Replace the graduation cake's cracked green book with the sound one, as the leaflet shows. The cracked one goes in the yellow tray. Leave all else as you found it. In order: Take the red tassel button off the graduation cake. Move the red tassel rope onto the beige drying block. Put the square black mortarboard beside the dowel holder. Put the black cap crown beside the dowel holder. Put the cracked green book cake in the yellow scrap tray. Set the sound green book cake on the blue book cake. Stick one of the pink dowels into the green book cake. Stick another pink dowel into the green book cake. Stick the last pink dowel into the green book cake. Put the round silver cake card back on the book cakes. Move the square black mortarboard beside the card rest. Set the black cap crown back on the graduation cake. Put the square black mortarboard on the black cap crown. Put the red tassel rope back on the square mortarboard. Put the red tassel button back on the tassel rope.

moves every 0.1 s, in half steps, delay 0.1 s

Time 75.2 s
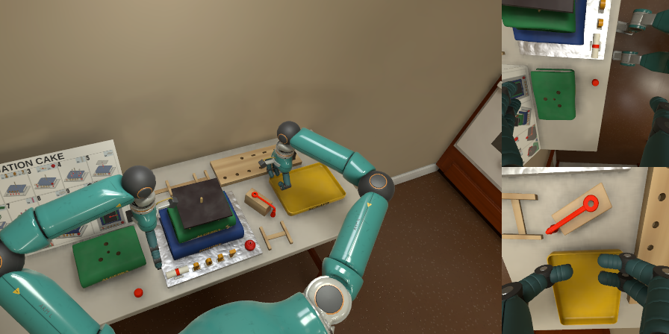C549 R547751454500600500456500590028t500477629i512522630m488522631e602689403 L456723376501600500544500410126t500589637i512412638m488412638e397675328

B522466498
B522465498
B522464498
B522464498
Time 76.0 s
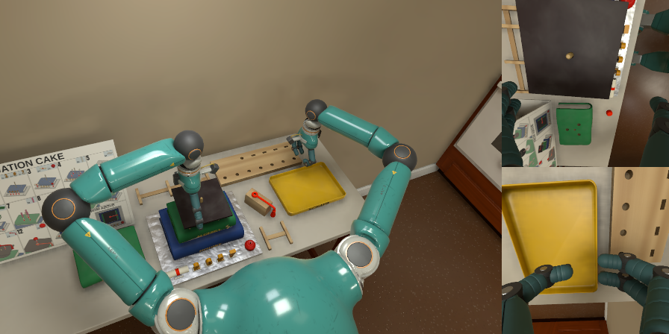C549 R571752483500600500457500590028t500477629i512522630m488522631e624689431 L478723406500600500543500410126t500589637i512412638m488412638e419675359

R499498498 B514477498
B512481499
B509486500
B506491500
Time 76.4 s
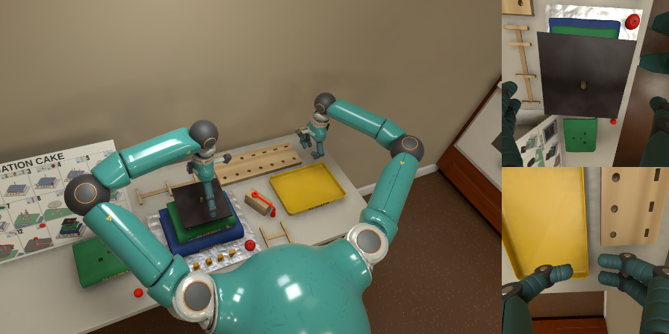C549 R578752492500600500457500590028t500477629i512522630m488522631e632689441 L486723415500600500543500410126t500589637i512412638m488412638e426675369

hold
hold
hold
hold
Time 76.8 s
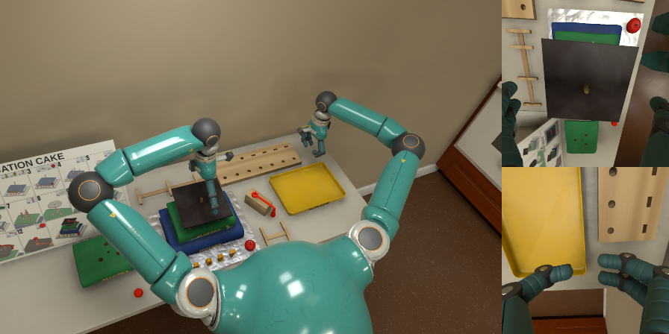C549 R579751493500600500457500590028t500477629i512522630m488522631e634689443 L486723416500600500543500410126t500589637i512412638m488412638e428675372

hold
L501512502
L502522499
L502522499
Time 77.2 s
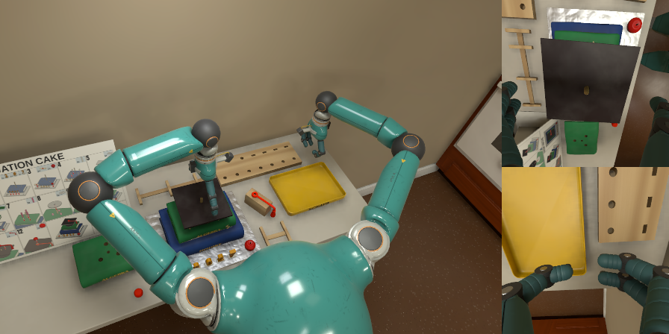C549 R579751493500600500457500590028t500477629i512522630m488522631e634689443 L486725416500600500543500410126t500589637i512412638m488412638e428675372

L502518499
L500510500
hold
L500500500
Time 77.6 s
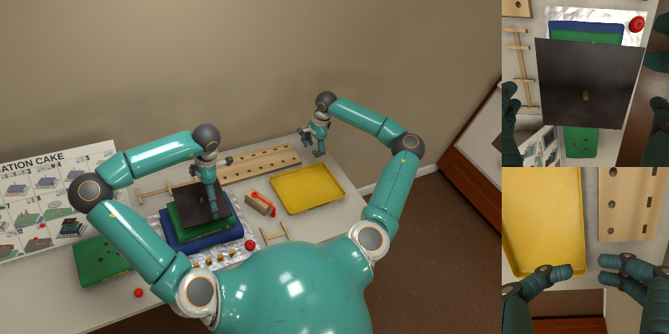C549 R579751493500600500457500590028t500477629i512522630m488522631e634689443 L487728416500600500543500410126t500589637i512412638m488412638e427676372

hold
L500504500
L495518496500504500500
L489534492500506500500
L490538494500504500500
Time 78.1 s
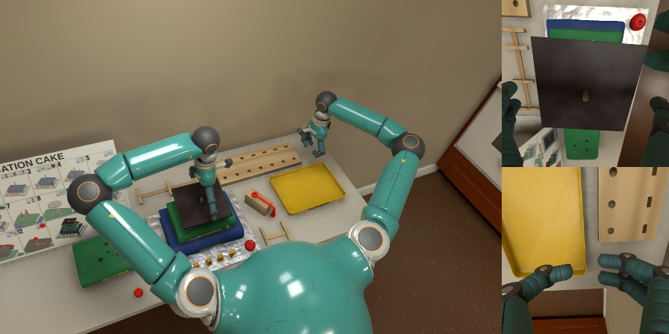C549 R579751493500600500457500590028t500477629i512522630m488522631e634689443 L486731415500600500541500409126t500589637i512412638m488412638e426677372

L494534497500502500500
L499530498500502500500
L500524500
L500514500
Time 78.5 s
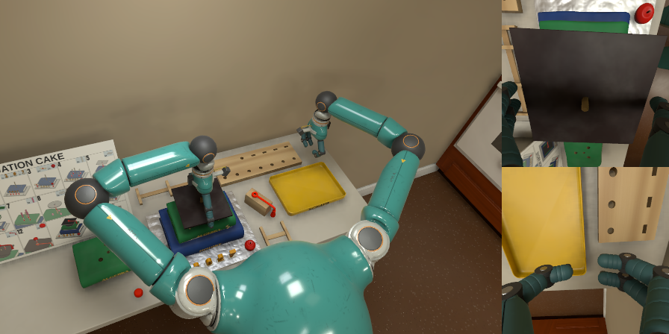C549 R579751493500600500457500590028t500477629i512522630m488522631e634689443 L485738415500600500539500408126t500589637i512412638m488412638e424681372

hold
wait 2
Lt500493504i500504503m500506504
hold
Lt500494504i500505503m500506504
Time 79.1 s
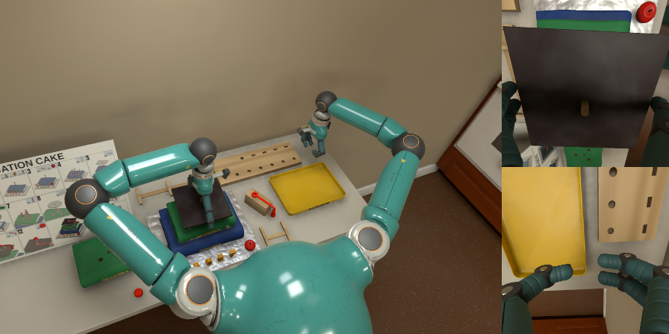C549 R579751493500600500457500590028t500477629i512522630m488522631e634689443 L485739415500600500539500408126t500588638i512413638m488413639e424682372

Lt500501499i500505503m500502501
Lt500501499i500501500
Lt500497502i500501501m500504502
Lt500492504i500503501m500505502
Lt500490505i500506503m500507503
hold
Li500506503
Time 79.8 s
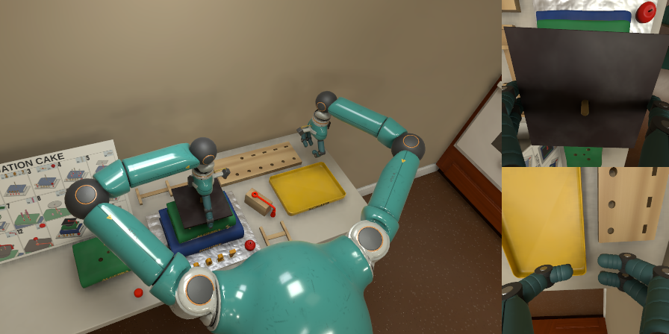C549 R579751493500600500457500590028t500477629i512522630m488522631e634689443 L485739415500600500539500408126t500583640i512417641m488417641e424682372

Lm500506503
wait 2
Rt500496503i500504503m500503503
Rt500478510i500522511m500521511
Rt500449509i500552511m500552511
Rt500432496i500569497m500570497
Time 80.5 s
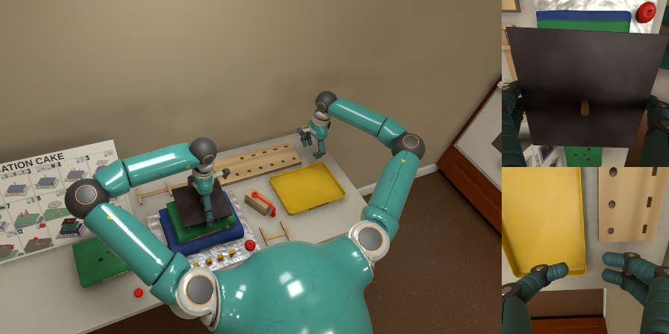C549 R579751493500600500457500590051t500465636i512534638m488533638e634689443 L485739415500600500539500408126t500581642i512419642m488419642e424682372

Rt500442486i500559486m500560486
Ri500534485m500534485 Lt500493503i500505503m500506503
hold
hold
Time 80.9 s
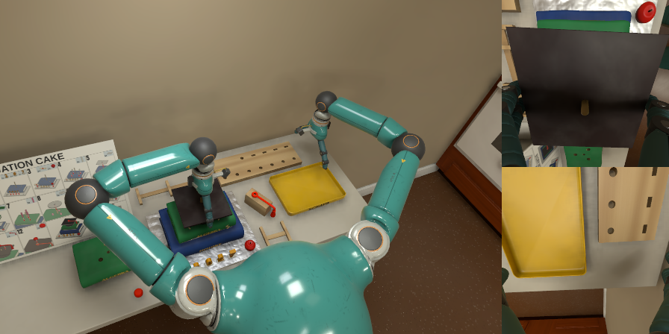C549 R579751493500600500457500590126t500400627i512599631m488600630e634689443 L485739415500600500539500408126t500580642i512419642m488419642e424682372

Li500507503m500507503
R489496492t500508508i500490506m500490506 L500498500e503490496
R473490478t500512510i500487508m500487508 L500494500e503490496
R453482461t500512510i500487508m500487508 L500490500
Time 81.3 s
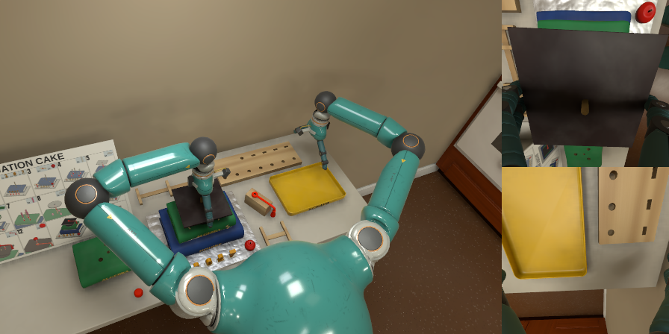C549 R577751492500600500457500590126t500402629i512596633m488597632e634688443 L485739415500600500539500408126t500580642i512420643m488420643e424681372

R438476446t500514510i500489507m500489507 L500486500
R428472438t500512508i500488508m500487508 L500480500
R424472436t500512508i500489507m500488508 L500474500
R423472434t500511506i500489506m500489507e461474507 L500468500
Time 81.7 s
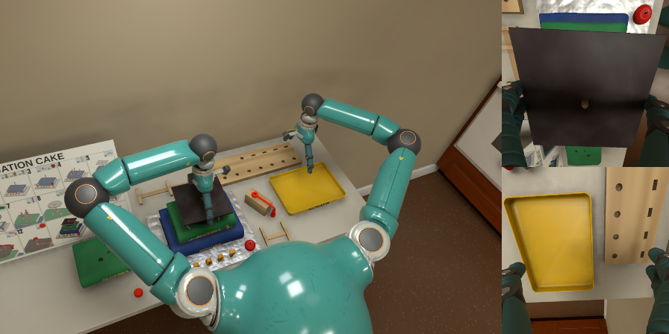C549 R563745480500600500457500590126t500417641i512582642m488582641e630686444 L485735415500600500539500408126t500580642i512420643m488420643e425680371

R421470435t500510503i500489503m500490504e454470506 L500466500
R421470435t500509501i500489502m500489502e449474506 L499464498
R422472432i500493501m500495501e446476505 L497462499
R423472434i500497500m500496500e439476504 L484468499
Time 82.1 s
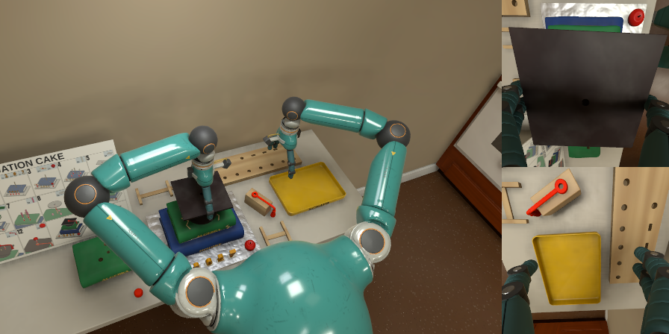C549 R546739465501600500457500590121t500430646i512568647m488569647e619680445 L485728415500600500539500408126t500580642i512420643m488420643e426677370

R421470435t500499500i500498500m500497500e437474501 L461484498
R420472433t500498502i500496501m500494501e434474498 L437496496t500493503i500505502
R420470433t500499501i500501500m500500499e429474494 L423500495
R423470434t500503500i500499500m500501500e427476490 L416500494
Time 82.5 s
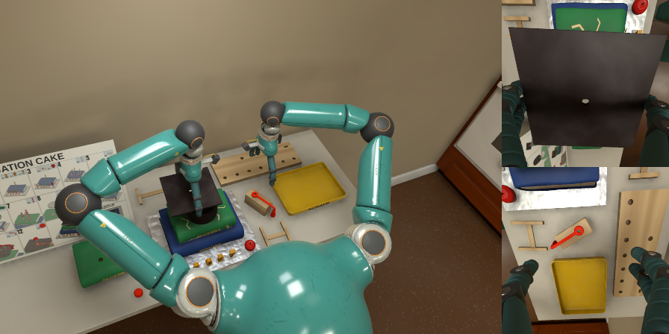C549 R529733450501600500457500590118t500429646i512565647m488565647e605674446 L475724414500600500539500408126t500580642i512420643m488420643e423677365

R424472436501500502500t500506500i500497500m500499500e426478487 L411502494
R421474435e423478481 L412500496
R420480433t500500499i500502499m500501499e420480476 L412502496
R419486431m500502499e418484473 L416504494
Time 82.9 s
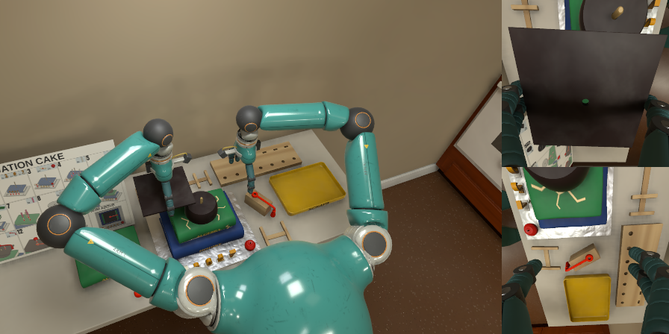C549 R512727435500600500457500590112t500435647i512562647m488564647e588669442 L455725413500600500539500408126t500580642i512420643m488420643e416681353

R419492431e416490469 L420504494
R423498434i500502500m500501500e420496467 L430502496
R431502441e424500467 L440502497500500500500
R447508453e443502473 L453500497
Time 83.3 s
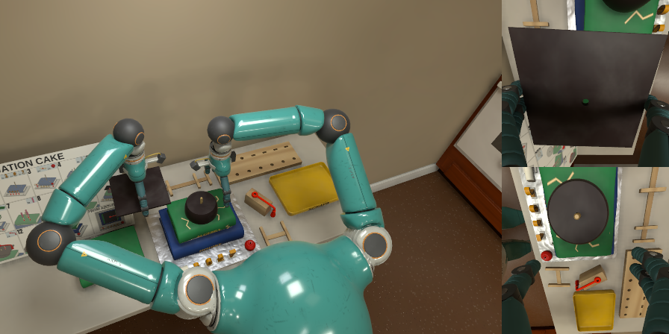C549 R495725421501600500457500590116t500433645i512566646m488566646e570666435 L438726412500600500539500408126t500580642i512420643m488420643e413685345

R468522474 L467500497
R486524489 L479500499
R496512497 L491500500
hold
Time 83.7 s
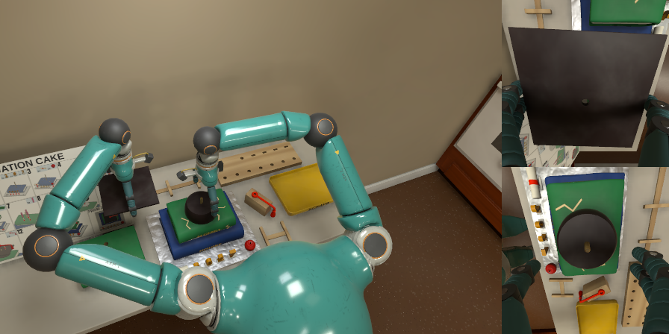C549 R488729415500600500457500590117t500433645i512566646m488567646e561668432 L432726411500600500539500408126t500580642i512420643m488420643e413686342

hold
hold
R490514498
R480528497
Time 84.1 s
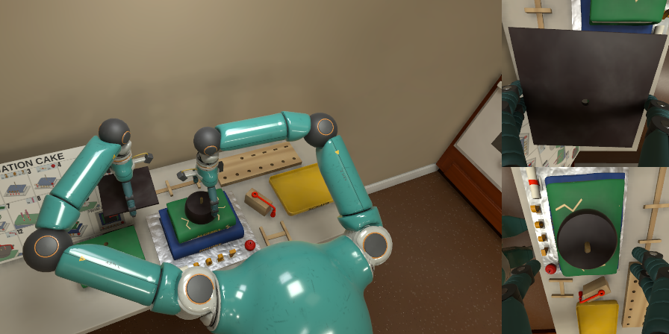C549 R488729415500600500457500590117t500433645i512566646m488567646e561668432 L432726411500600500539500408126t500580642i512420643m488420643e412686342

R480534497
R487534497
R495534498
R497532499
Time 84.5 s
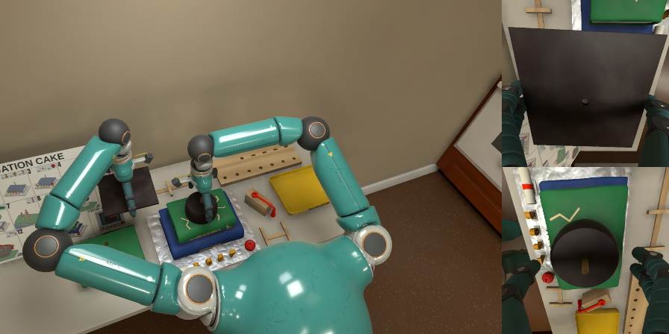C549 R484737414500600500457500590117t500433645i512566646m488567646e557672432 L432726411500600500539500408126t500580642i512420643m488420643e412686342

R500528500e496506502
R500526500
R500514500
R502506499
